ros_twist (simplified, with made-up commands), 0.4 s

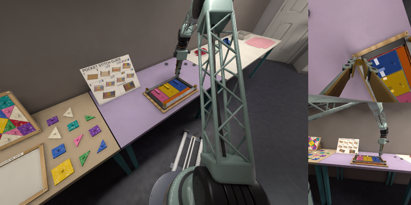R 952 -255 75, 0 0 -100, -99 12 0, 25. Base. Head -13 48. Camera 57 192 705, 66 -15 -74, -23 -97 0

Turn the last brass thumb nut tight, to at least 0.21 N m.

twist: {linear: {x: -0.001, y: 0.000, z: 0.000}, angular: {x: -0.01, y: 0.01, z: -1.24}}
gripper: {position: 0.015}
cmd_vel: {linear: {x: 0.000, y: 0.000}, angular: {z: 0.000}}
head: {pan: 0.00, tilt: 0.00}
